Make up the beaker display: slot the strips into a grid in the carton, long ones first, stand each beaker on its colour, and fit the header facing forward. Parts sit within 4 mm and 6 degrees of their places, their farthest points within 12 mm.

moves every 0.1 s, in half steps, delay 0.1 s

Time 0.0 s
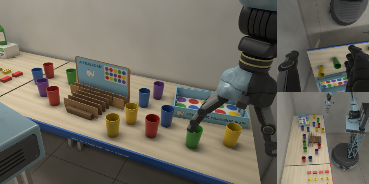C529 R561583353500600500416500554152t500408676i530590678m500590678r470590678e490433311

hold
B500500496
B500500484
B500500467
R501500496 B500500451
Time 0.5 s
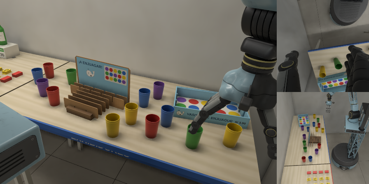C529 R563583349500600500417500556152t500408676i530590678m500590678r470590678e490433310

B500500440
B500500432
R501500498 B500500429
B500500431
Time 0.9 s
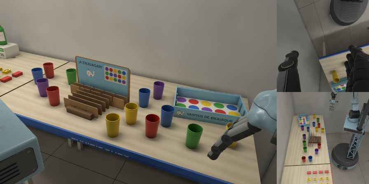C529 R568583318500600500430500571152t500408676i530590678m500590678r470590678e490433293

B500500438
B500500448
R499500504 B500500462
B500500479
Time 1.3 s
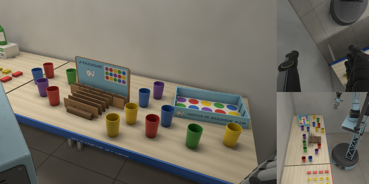C529 R569583295500600500440500580152t500408676i530590678m500590678r470590678e488433283

B505500494
R499498504 B518500501
B535500501
R505502505 B548500500
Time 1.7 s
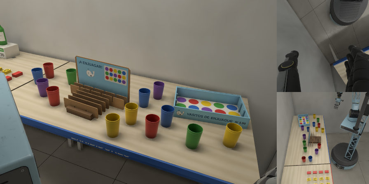C529 R571583294501600501442500581152t500408676i530590678m500590678r470590678e489433282

B555500500
B554500501
B545500500
B530500500
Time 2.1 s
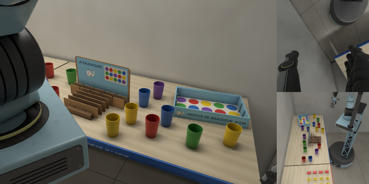C529 R591584309500600500442500581152t500408676i530590678m500590678r470590678e509433297

hold
hold
hold
hold
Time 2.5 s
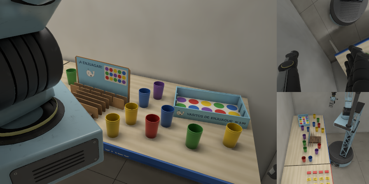C529 R593583310500600500442500581152t500408676i530590678m500590678r470590678e511433298

hold
hold
hold
hold
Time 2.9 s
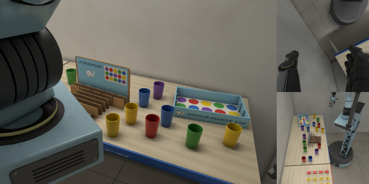C529 R593583310500600500442500581152t500408676i530590678m500590678r470590678e512433298

hold
E512509
E538529
E572554
E602576
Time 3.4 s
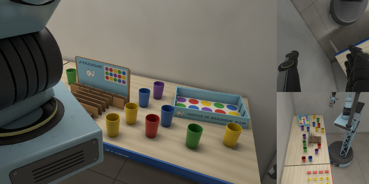C529 R593583310500600500442500581152t500408676i530590678m500590678r470590678e511433298

E615586
E608581
E581561
hold
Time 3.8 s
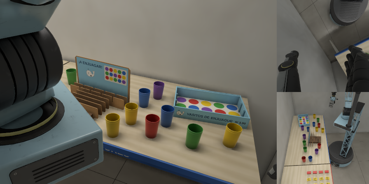C529 R593583310500600500442500581152t500408676i530590678m500590678r470590678e511433298

hold
hold
hold
hold
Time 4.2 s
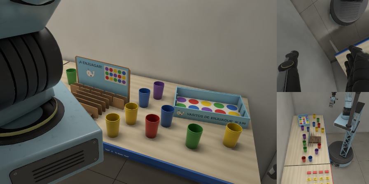C529 R593583310500600500442500581152t500408676i530590678m500590678r470590678e511433298

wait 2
R493492511500502500500t500501500
R482484522501504502500t500505502i500497501m500497501r500497501
R469484541501506502500t500503500i500497500m500497500r500497500
R461492553503508500500t500503501i500498500m500498500r500498500
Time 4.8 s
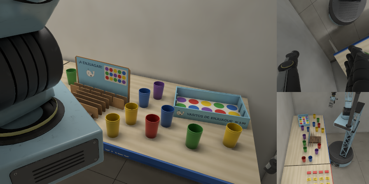C529 R590581314500600501444499583152t500411677i530588679m500588679r470588679e509431301

R457502564504508502500t500511504i500495502m500495502r500495502
R454506566504510502500t500500499i500499500m500499500r500499500
R449510570504510505500t500501498i500497499m500497499r500497499
R447512571504512505500t500500497i500497498m500497498r500497498
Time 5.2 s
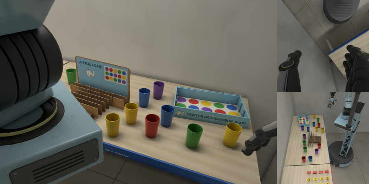C529 R581582327499600503450497586146t500415677i530584679m500584679r470584679e506427307

R447514571505512503500
R447516571504510502500t500503500i500496500m500496500r500496500
R447516574504510502500t500503500i500495500m500495500r500495500
R447516574504510502500t500503500i500495500m500495500r500495500
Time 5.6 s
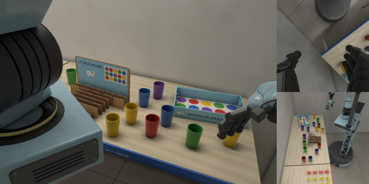C529 R570585342498600506456494590138t500418676i530579678m500579678r470579678e505425313

R444518574505512503500t500503500i500495500m500495500r500495500
R443516572505512503500t500504500i500495500m500495500r500495500
R444516574507510502500t500507500i500495500m500495500r500495500
R443514572506510501500t500504499i500495500m500495500r500495500
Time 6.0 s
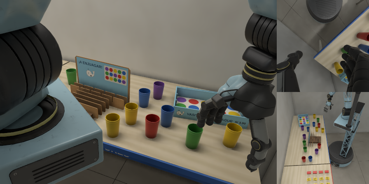C529 R559589357497600509464491593127t500423677i530573678m500573678r470573678e504424320

R442514571504512502500i500495500m500495500r500495500
R443514572504512502500t500503499i500495500m500495500r500495500
R443514572507510502500t500503500i500496500m500496500r500496500
R442514571507510502500t500505500i500495500m500495500r500495500
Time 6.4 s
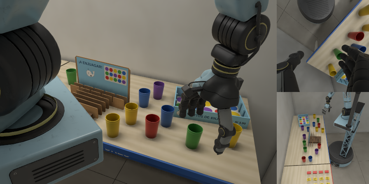C529 R547592371497599512472488595117t500427676i530567678m500567678r470567678e503423327

R440514569506510501500t500504500i500496500m500496500r500496500
R439514571504512502500t500506500i500495500m500495500r500495500
R439512571504512502500i500496500m500496500r500496500
R440512569507510502500t500506500i500495500m500495500r500495500
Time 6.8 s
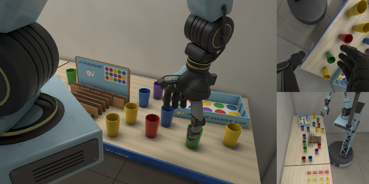C529 R537594384497599514479485597108t500431676i530562678m500562678r470562678e502423333

R438512569507510502500i500496500m500496500r500496500
R438512569506510501500t500505500i500495500m500495500r500495500
R438510569506512501500t500504500i500496500m500496500r500496500
R436510570506512501500t500506500i500495500m500495500r500495500
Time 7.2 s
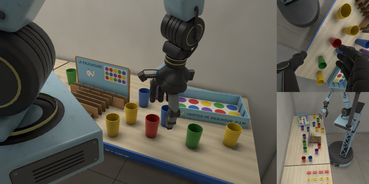C529 R523597399498598519487481597096t500437676i530556678m500556678r470556678e500423346

R438510569506512501500i500496500m500496500r500496500
R436510567506510501500t500506500i500495500m500495500r500495500
R435510566506510501500i500496500m500496500r500496500
R438510563506510501500t500505500i500496500m500496500r500496500
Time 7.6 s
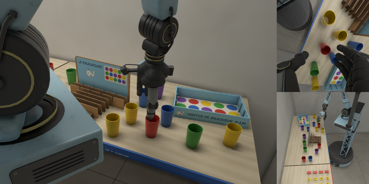C529 R510599413499598522495478597085t500443676i530551678m500551678r470551678e496423358

R441510561504510502500t500505500i500496500m500496500r500496500
R444510558504510502500t500505500
R446508557504508499500t500505500i500495500m500495500r500495500
R446506554504508499500t500505500
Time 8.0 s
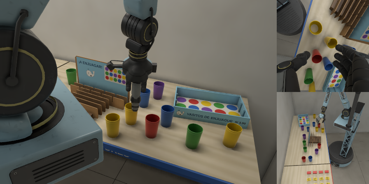C529 R500601424500597524501476597077t500447676i530548678m500548678r470548678e492424367

R445508553504508499500t500505500i500496500m500496500r500496500
R443508554506510501500t500505500i500496500m500496500r500496500
R442510558506510501500t500505500i500496500m500496500r500496500
R440510559504510499500t500505500i500496500m500496500r500496500e459512551
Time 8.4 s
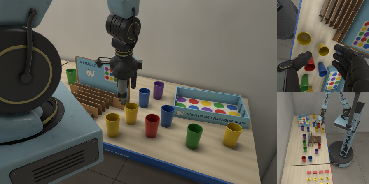C529 R487602436502596527508473596065t500453676i530542678m500542678r470542678e482426381

R436510560504510499500t500505500i500496500m500496500r500496500
R433508563504512499500t500505500i500495500m500495500r500495500
R428510564504510499500t500505500
R433510563504510499500t500505500i500495500m500495500r500495500e448514547
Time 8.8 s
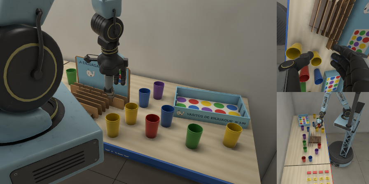C529 R476604447505596529515471594056t500458676i530538678m500538678r470538678e474428389

R434510562506510501500t500505500e450516546
R433510560507512499500t500505500i500495500m500495500r500495500e441516545
R430510560506510498500t500505500e436518542
R430510560504510499500t500505500i500495500m500495500r500495500e441518538
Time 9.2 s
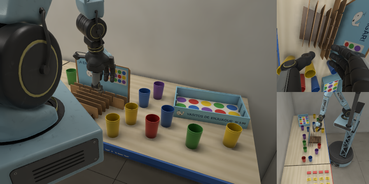C529 R461607461508594532522467592045t500464676i530532678m500532678r470532678e459432401

R432510559504510499500t500505500e441520535
R430510560506512498500t500505500i500495500m500495500r500495500e434522533
R427510559506512498500t500505500e422522530
R429510558504510499500t500505500i500495500m500495500r500495500e415524528
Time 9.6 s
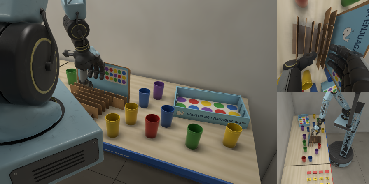C529 R447609473511593534529464589034t500470676i530527678m500527678r470527678e445436408

R430512557504510499500t500505500e415526526
R432514556506510498500t500506498i500497499m500497499r500497499e421530523
R433516554506510498500t500501500i500499500m500499500r500499500e432532524
R439520552504510499500t500503500i500496500m500496500r500496500
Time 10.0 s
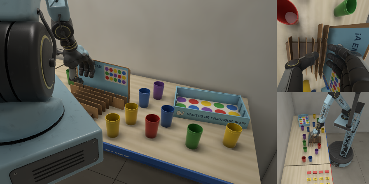C529 R435612482514592536534462586025t500475675i530523677m500523677r470523677e432441412

R446526547504510499500t500503501
R458530537i500496500m500496500r500496500
R475530520t500504500i500496500m500496500r500496500
R492524506t500504499i500499500m500499500r500499500
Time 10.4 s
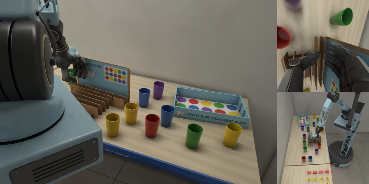C529 R424618491517592536538460583018t500478676i530519678m500519678r470519678e423449419

R500514500t500510496i500495498m500495498r500495498
Rt500502500i500499500m500499500r500499500
R500498500500502500500t500503499i500498500m500498500r500498500
Rt500497502i500502501m500502501r500502501
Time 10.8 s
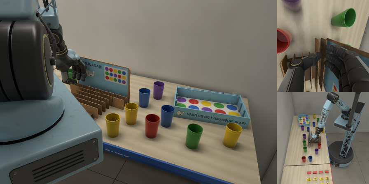C529 R424620491517591537538460583010t500483674i530517677m500517677r470517677e422451420

Rt500501500i500499500m500499500r500499500
Rt500506498i500497499m500497499r500497499
R502502499t500499500i500500501m500500501r500500501
R502510499t500497502i500501501m500501501r500501501
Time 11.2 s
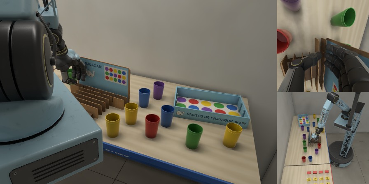C529 R424620491517591537539460583007t500485674i530515677m500515677r470515677e422451420

R500522497502498499500e483516511
R500530497e485522517
R499534496502500499500t500499500e496526521
R502534496e508526522
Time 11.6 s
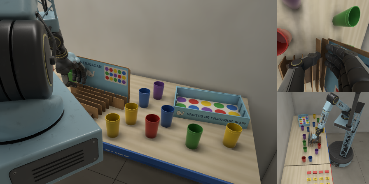C529 R424625491518591537538459583012t500481676i530517678m500517678r470517678e420455423

R502530499
R500526500
R500520500
R502512499
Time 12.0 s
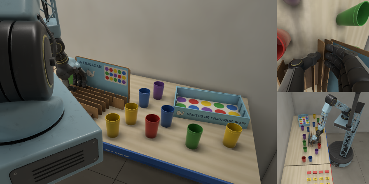C529 R424631491518591537539459582012t500481676i530517678m500517678r470517678e421459427

hold
hold
Rt500501500i500498500m500498500r500498500
Rt500505500i500495500m500495500r500495500
Ri500495500m500495500r500495500
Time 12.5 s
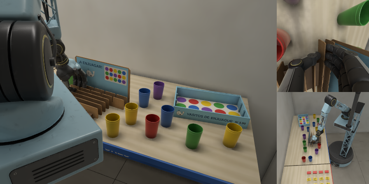C529 R424631491518591538539458582011t500481676i530516678m500516678r470516678e422459427

Rt500505500i500495500m500495500r500495500
Rt500505500i500495500m500495500r500495500
Rt500501500i500499500m500499500r500499500
Rt500504498i500498499m500498499r500498499
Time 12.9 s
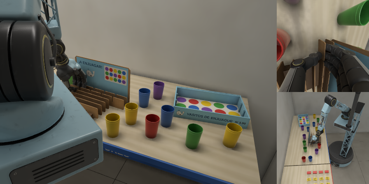C529 R424631491518591537539459582001t500486676i530511679m500510679r470510679e422459427

Rt500508496i500496498m500496498r500497498
Rt500511494i500495497m500495497r500495497
R500500500
Rt500511496i500494498m500495498r500495498
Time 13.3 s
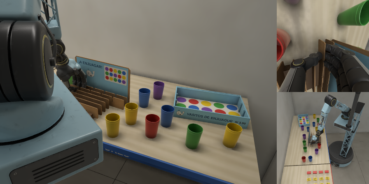C529 R425631491518591537539459582000t500487675i530510678m500510678r470510678e422459427

hold
hold
R500486500
R500474500
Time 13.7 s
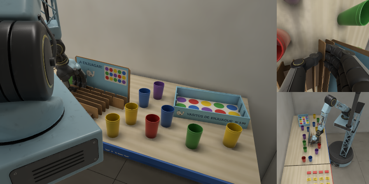C529 R424631491518591537539459582000t500487675i530510678m500510678r470510678e422459427

R500464500
R502460499
R509456492
R522454482497498500500
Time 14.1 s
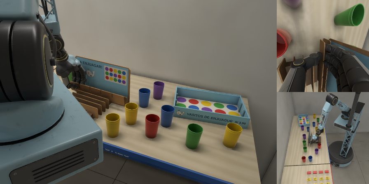C529 R425624491518591538539459582000t500488675i530509678m500510677r470510677e420453421

R546450465496496501500
R566448451497496503500
R582452436495496504500
R588458431494496502500
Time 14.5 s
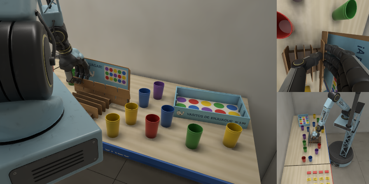C529 R434614483516592536537460584000t500488675i530509678m500509677r470510677e429442413

R591462431494496502500
R590466434494496502500
R595470436494496502500
R597474439494496502500
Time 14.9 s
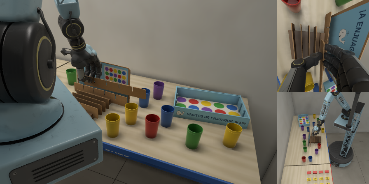C529 R452606470513593534535464586000t500488675i530509678m500509677r470510677e445433403

R602478445494496502500
R609482453493496504500
R609488460494496502500
R611494469494496502500
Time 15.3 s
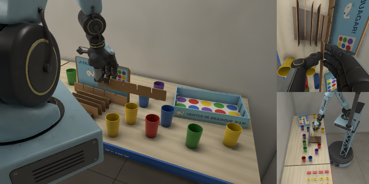C529 R473602459510595530533468589000t500488675i530509678m500509677r470510677e460429395

R616500478494496502500
R619504488494496502500
R617508498494496502500
R616510506496496501500
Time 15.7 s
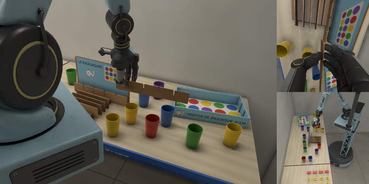C529 R496602455508596527531472591000t500488675i530509678m500509677r470510677e473430394

R615508514496496501500e539526525
R614508523496496501500
R612506535496496501500
R611508541496496501500
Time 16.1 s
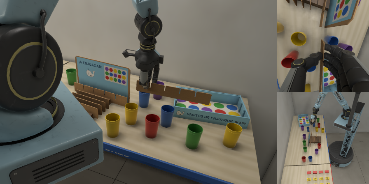C529 R516603458506597525528475592000t500488675i530509678m500509677r470510677e479434398

R608504546496496501500
R604504552496496501500
R602504559494496499500e525554549
R602504561496496501500e528560550
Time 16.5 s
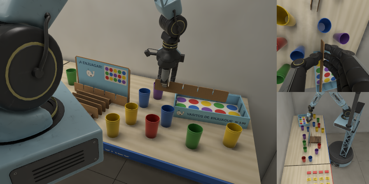C529 R540605469503598521525479594000t500488676i530509678m500509677r470510677e487446409

R597506562496496501500e532564549
R596510561497496500500e541566544
R587516556497496500500e540568540
R571522545497496500500
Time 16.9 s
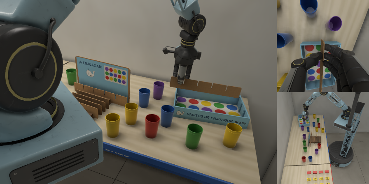C529 R560607481502599517523483596000t500488676i530509678m500509677r470510677e494460418

R543528527
R520530512
R504522502
hold
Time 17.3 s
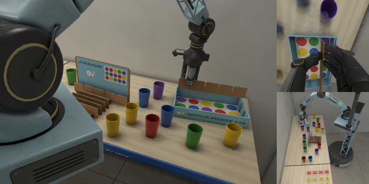C529 R567612486501599516522485596000t500488676i530509678m500509677r470510677e499467422

R499500498500500500500
R499498498
hold
hold
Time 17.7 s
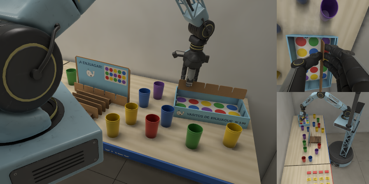C529 R567613486501599516522485596000t500488676i530509678m500509677r470510677e499467422

R499508498
R497518500
R497522500
R497520500
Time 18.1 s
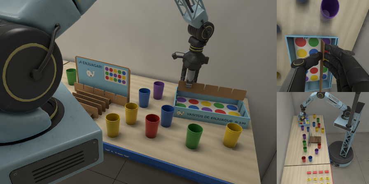C529 R567615486501599516522485596000t500488676i530509678m500509677r470510677e499468422

R499516498
R500514500502500499500t500511495r500496499
R503512500503500500500
R500510500503500500500
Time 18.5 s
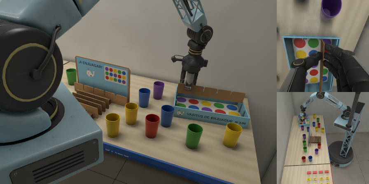C529 R567618486501599516521484596000t500488675i530509678m500509677r470510678e500470423

R502512499503500497500
R497514500
R497514500
R497512500
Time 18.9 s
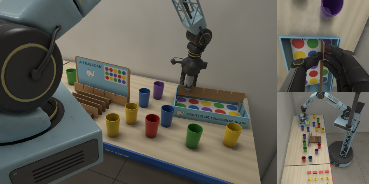C529 R567621486502598518521482596000t500488675i530509678m500509677r470510678e502471423

R500508500
R500504500
hold
hold
R500490500500502500500
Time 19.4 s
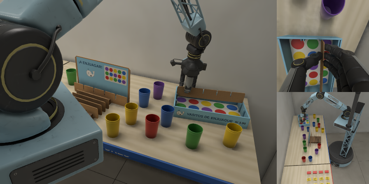C529 R567622486503598518521482596000t500488675i530509678m500510677r470510678e502472423

R500478500
R500470500500500500500
R499472498
hold
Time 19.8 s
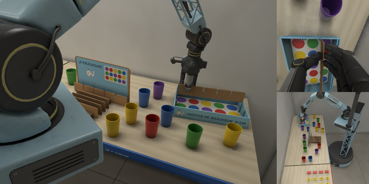C529 R567618486503598518522482596000t500488675i530509678m500510677r470510678e500469422

R500494500
hold
hold
hold
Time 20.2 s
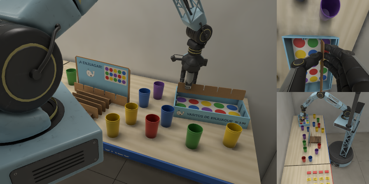C529 R567617486503598518522482596000t500488675i530509678m500510677r470510678e500468422

R502496499501502504500
R505494496502504509500
hold
R502498499501500504500m500496499r500494498
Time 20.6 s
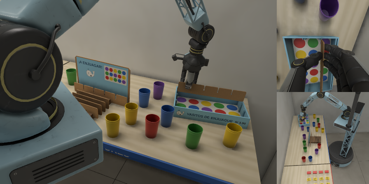C529 R567616486500598518524482595000t500488675i530509678m500510677r470510678e502468421

hold
hold
hold
hold
